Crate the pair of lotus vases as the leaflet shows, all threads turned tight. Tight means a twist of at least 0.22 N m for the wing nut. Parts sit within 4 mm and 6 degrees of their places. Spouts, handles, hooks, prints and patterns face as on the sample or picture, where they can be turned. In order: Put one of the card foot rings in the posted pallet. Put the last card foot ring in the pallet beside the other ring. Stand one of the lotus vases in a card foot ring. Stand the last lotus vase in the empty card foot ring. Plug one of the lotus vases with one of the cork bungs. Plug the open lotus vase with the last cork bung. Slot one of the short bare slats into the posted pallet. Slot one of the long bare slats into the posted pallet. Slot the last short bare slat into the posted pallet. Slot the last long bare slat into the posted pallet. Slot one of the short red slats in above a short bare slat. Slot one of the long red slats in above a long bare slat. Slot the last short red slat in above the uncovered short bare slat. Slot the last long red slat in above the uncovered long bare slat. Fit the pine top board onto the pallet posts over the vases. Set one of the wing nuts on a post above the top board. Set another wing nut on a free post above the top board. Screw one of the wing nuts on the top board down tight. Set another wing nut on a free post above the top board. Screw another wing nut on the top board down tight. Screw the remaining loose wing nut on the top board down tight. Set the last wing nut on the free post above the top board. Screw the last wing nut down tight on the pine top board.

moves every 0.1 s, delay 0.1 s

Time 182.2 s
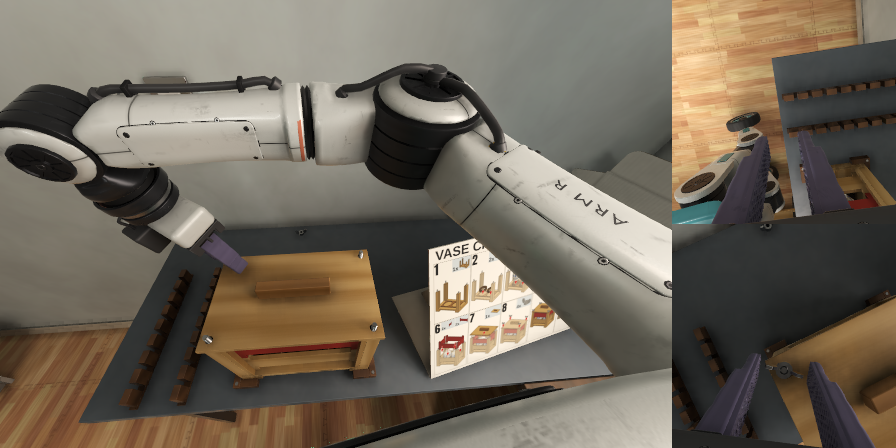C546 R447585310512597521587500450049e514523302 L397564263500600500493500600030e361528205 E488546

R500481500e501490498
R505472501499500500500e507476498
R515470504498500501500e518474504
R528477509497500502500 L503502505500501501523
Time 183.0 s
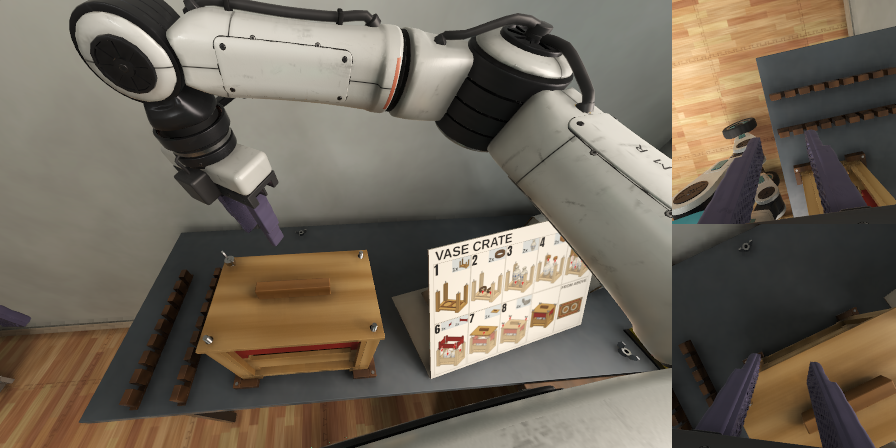C546 R470573318508599515587500450049e539516311 L403570273496600503505498600053e361522214 E488546

R551504516497500501500e554504508 L525523543503514504500e509475543
R551503516497500501500e553507504 L525523544504514504500e512480545
R551503516496500501500e553508500 L525523544504514504500
R551503516496500501500 L526522544504514504500
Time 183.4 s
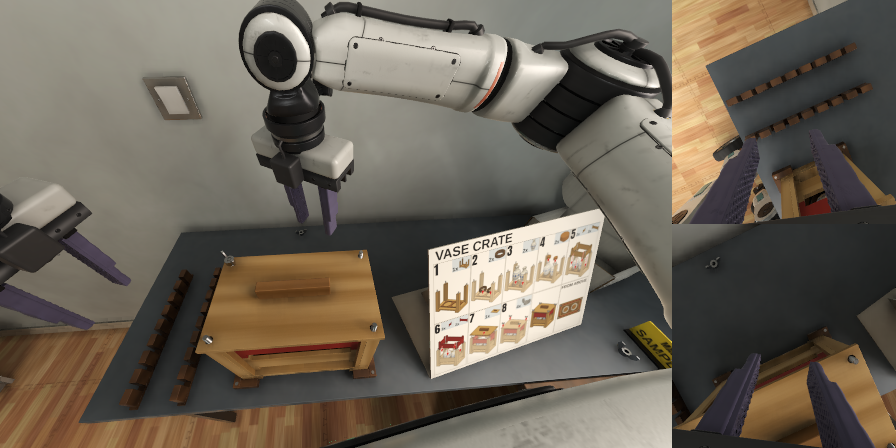C546 R493574324505599510587501450049e564519313 L414580292491599508526495596053e367512234 E488546

R551503516496500501500 L526522544504514504500
R551503516496500501500 L526522544504514504500
R551503516496500502500 L526523544504515504500
R549503516497501501500 L526523545505515504500
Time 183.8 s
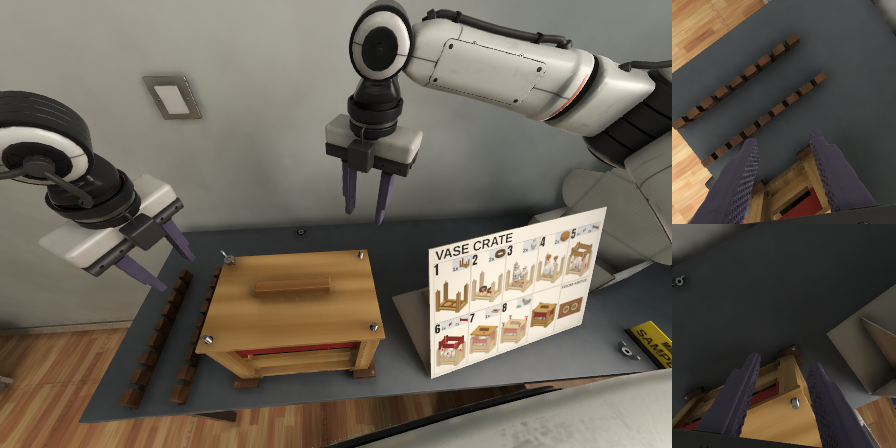C546 R516576331502600504587501451049e585524308 L426590311486598515547493588053e377511255 E488546

R546503515497501501500 L526522545505514504500e529504538
R538502512497500501500 L525522544504514504500
R528501509 L525522545504514505500
R517501506 L525522545504514505500
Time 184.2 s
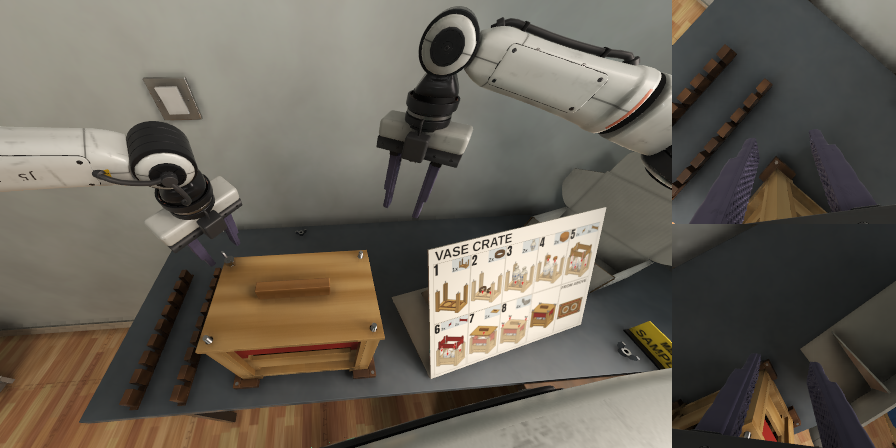C546 R533577337500600500587500450049e597527302 L437601330484596523565493576053e391515271 E488546

R508500503 L526522545504514504500
R502500500 L526522545504514504500
R499500500500500500500 L526522545504514504500
R499500500 L526522545504514504500
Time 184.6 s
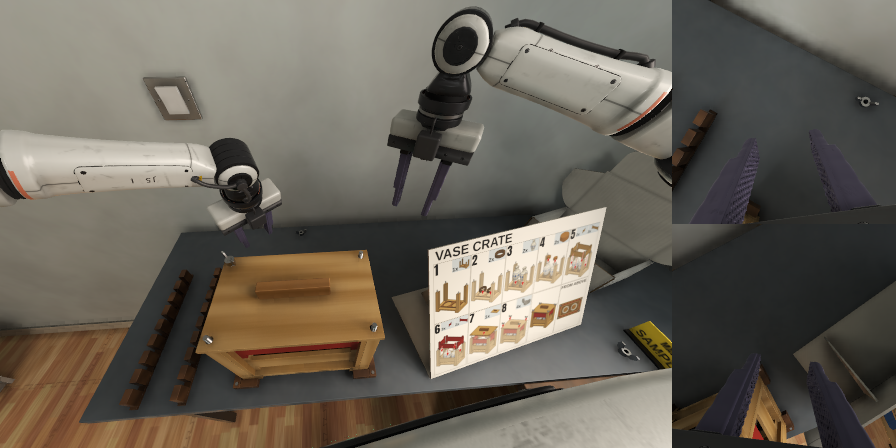C546 R535577337500600500587500450049e598527301 L449611349483594530580495560053e406523283 E488546

L526522545505515504500
L526522545505515505500
L526521545504514505500
L524523541504514504500
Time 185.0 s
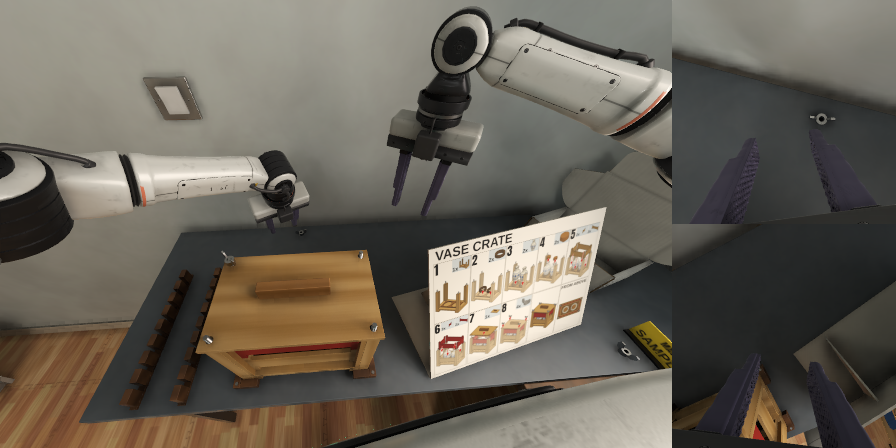C546 R535577337500600500587500450049e598527301 L461621369484591538591499541053e425534289 E488546

L519527532505513503500
L511528521504510502500
L504524511503506501500
L500517504502503501500
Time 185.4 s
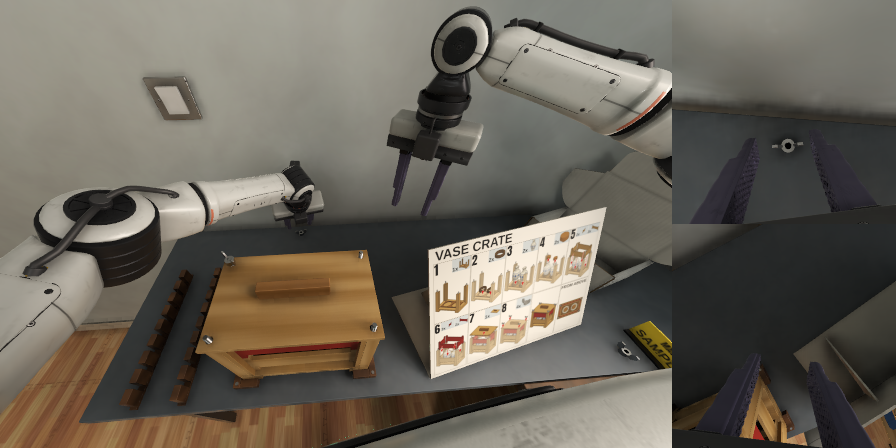C546 R535577337500600500587500450049e598527301 L467633378488589544596500527053e436546289 E488546

L499508501
hold
hold
hold
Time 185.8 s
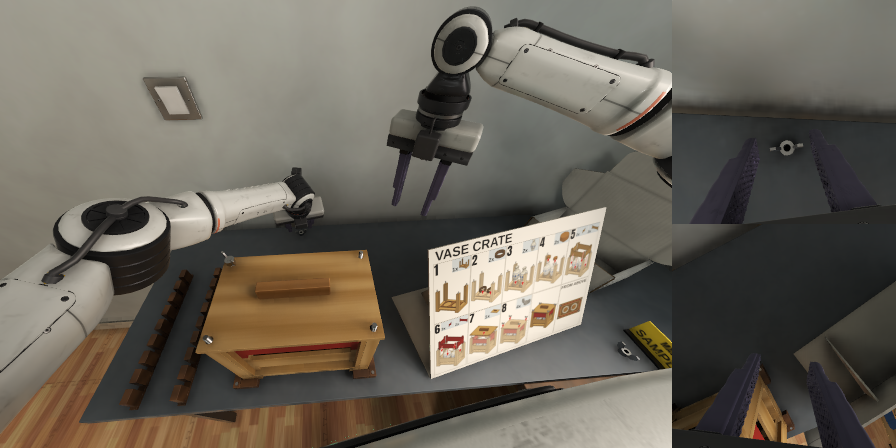C546 R535577337500600500587500450049e598527301 L467635378488588545597500526053e437547289 E488546

hold
L501507501
L501515501
L501517500
L500514500
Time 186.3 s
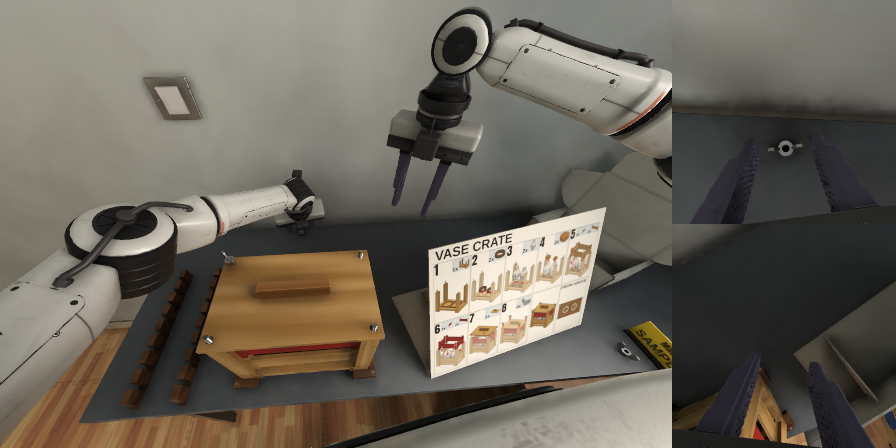C546 R535577337500600500587500450049e598527301 L467639378488588545597500526053e439551289 E488546

L500508500
hold
L500500500
L500500500500500500460
L500500500500500500460
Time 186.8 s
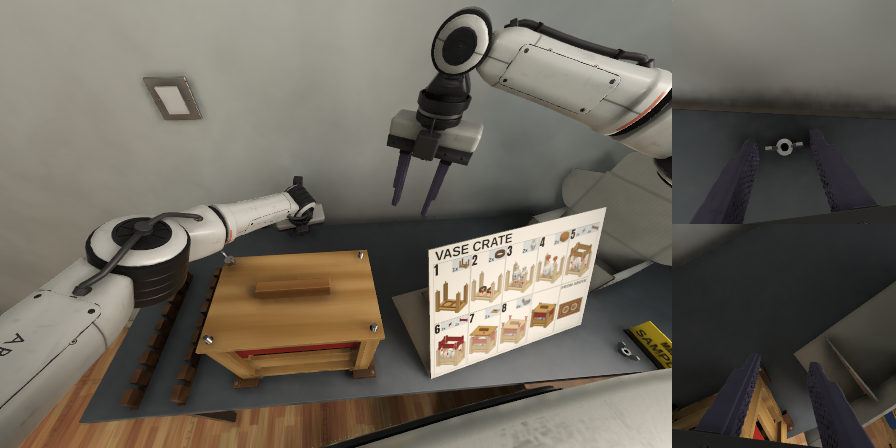C546 R535577337500600500587500450049e598527301 L467641379488588545597500526053e441553288 E488546

L500500500500500500460
L500500499500500500461
hold
L500500500
